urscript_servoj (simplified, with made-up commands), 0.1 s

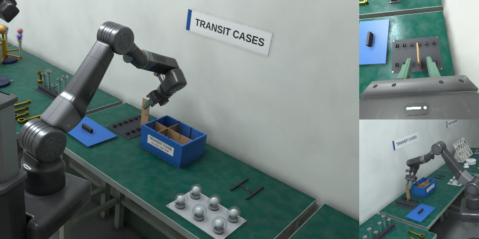R joints 18 51 59 42 74 -103, 673 -95 934, 20 61 -76, 95 -31 0, 36. Torso joints 428. Base. Camera -907 -827 1729, 84 31 -44, 39 -91 11
servoj([0.3085, 0.8926, 1.0284, 0.7329, 1.2977, -1.7954])
rq_move(172)
set_torso([0.428])
set_base([0.000, 0.000, 0.0000])

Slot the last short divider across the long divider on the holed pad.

servoj([0.3004, 0.8892, 1.0302, 0.7144, 1.2892, -1.7834])
